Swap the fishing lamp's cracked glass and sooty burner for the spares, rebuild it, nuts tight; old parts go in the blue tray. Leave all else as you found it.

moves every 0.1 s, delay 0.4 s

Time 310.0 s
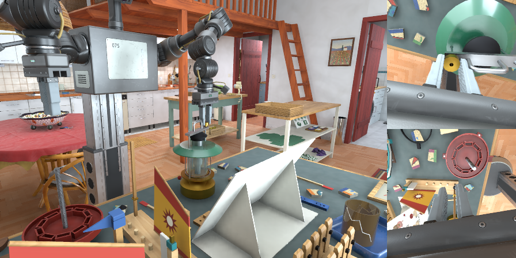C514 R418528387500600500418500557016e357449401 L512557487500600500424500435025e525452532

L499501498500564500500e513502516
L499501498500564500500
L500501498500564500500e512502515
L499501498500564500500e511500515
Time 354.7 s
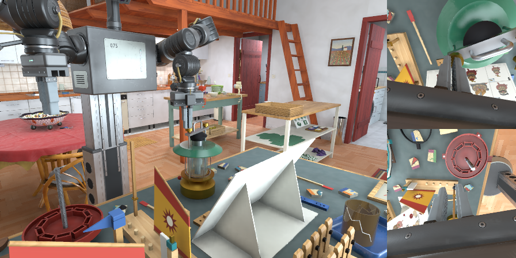C514 R417528387500600500418500557016e358449401 L494555463501600500593499536004e511466513

L504511499501556501500e503489505
L504511498501564501500e500485504
L504511496501566501500e496483502
R505504495 L504511494500567501500e494483501
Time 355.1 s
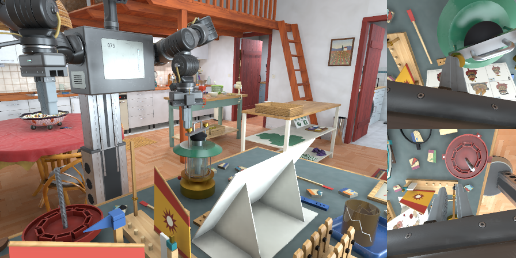C514 R416528387501600500418501557016e360448401 L494555463501600500594499533000e512466514

L504511494500567501500e492483500
R504503495 L504511495500566501500
L502511495500566500500e496491500
L501511494500567500500e500497501
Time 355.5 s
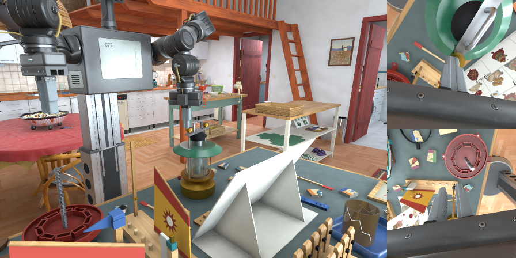C514 R416527388501600500418501557016e363447401 L494555464501600500591500459000e511461515

L501511493499567501500e502498502
L501511494500566501500e502499502
L500511495500566501500e503500502
L498511495500567501500e503501502
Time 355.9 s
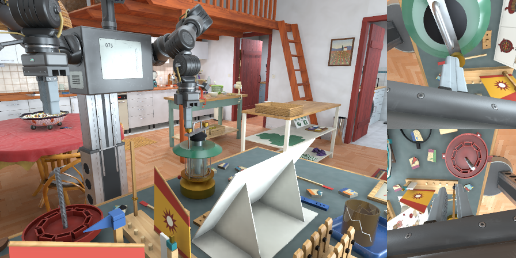C514 R417527388500600500418501557016e363447401 L494555464500600501529501404000e508456514

L498511495500567502500e502499502
L497511495500567502500e502499502
L495511495500566501500e502498502
L493511494500567501500e503500502
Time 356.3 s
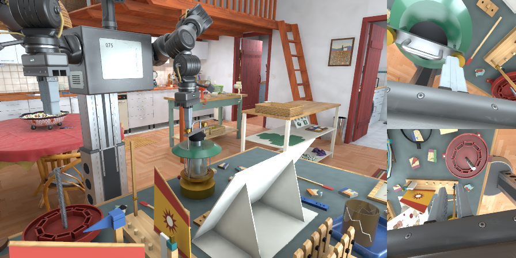C514 R418528387500600500418500557016e363447401 L495555463501600501447501415000e508456514

R496504495 L491511495501567501500e505502503
L490511496501567501500e507503504
L491511498501567500500e509502506
R495502495 L491511499501567500500e512502508
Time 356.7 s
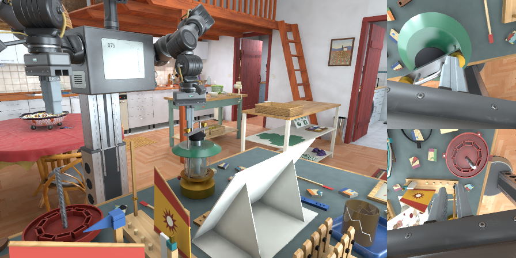C514 R419527388500600500417500556016e362448401 L497555463501600500401501484000e507455514

L492511501502567500500e515504509
L495511502502566501500e514502509
L499511502502566501500e510497508
R505502499 L503511503502566501500
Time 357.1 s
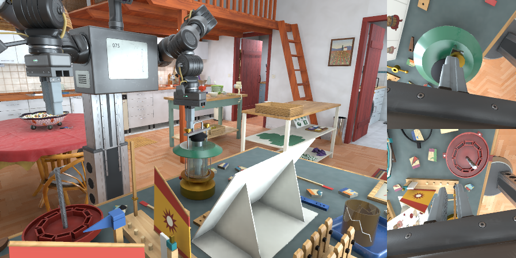C514 R419528387500600500418500557016e358449401 L497555462501600499423501564000e505455512

L504511504502554501500
L506511504501531501500
L508511504501511501500
hold
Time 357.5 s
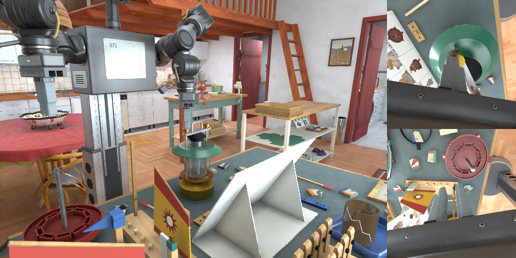C514 R416528386501600500418501557016e358449401 L493555461501600499498501600000e504455512

hold
L507504503
L506497501
L504488499
